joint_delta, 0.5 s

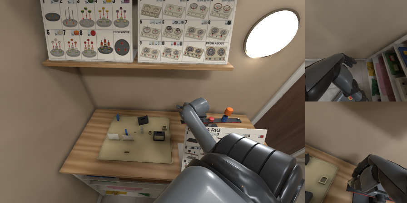R joints -24 19 23 125 9 -74 43, 370 -527 1087, 12 8 -99, 59 -81 0, 9, tips 17 32 124, 24 56 124, 6 61 125, -14 43 57. L joints -28 6 9 74 61 -34 19, 245 303 725, 26 -76 -60, -49 -64 59, 96, tips 17 13 122, 29 -106 123, 6 -107 125, -18 -107 121. Torso joints 893. Base. Head -40 42. Camera 114 -54 1655, 57 -48 -67, -64 -77 0

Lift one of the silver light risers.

R501499498498498502501491t500506499i500500500m500495498r500500500 B500500500
